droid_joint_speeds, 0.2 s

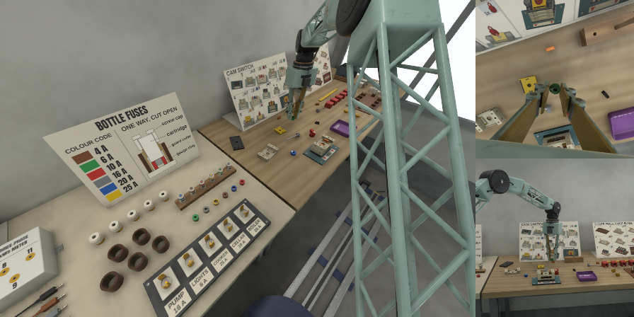R joints -16 51 65 -2 69 -21, 942 243 79, -7 -6 -100, 60 -80 0, 27. Torso joints 22. Base. Camera 55 238 602, 65 24 -72, 35 -94 0

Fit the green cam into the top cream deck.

[0.06, -0.33, 0.60, -0.11, -0.39, -1.39, 0.90, 0.000, 0.000, 0.000, 0.00]
